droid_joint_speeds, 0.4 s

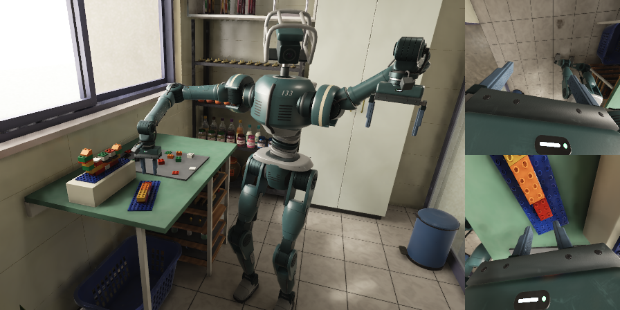R joints 82 71 -102 90 -93 70 -6, 438 -435 82, -1 0 -100, 45 -89 0, 41. L joints 10 128 -1 93 128 -97 2, 332 479 451, 0 0 -100, 0 -100 0, 110. Torso joints 461. Base. Camera 1275 559 679, -78 -51 -37, -56 83 4

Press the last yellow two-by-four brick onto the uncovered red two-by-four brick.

[-0.13, 0.75, 0.01, 0.35, -0.04, -0.14, 0.36, 0.60, 0.00, 0.00, 0.00, 0.00, 0.00, 0.00, 0.00, 0.00, 0.000, 0.000, 0.000, 0.000]
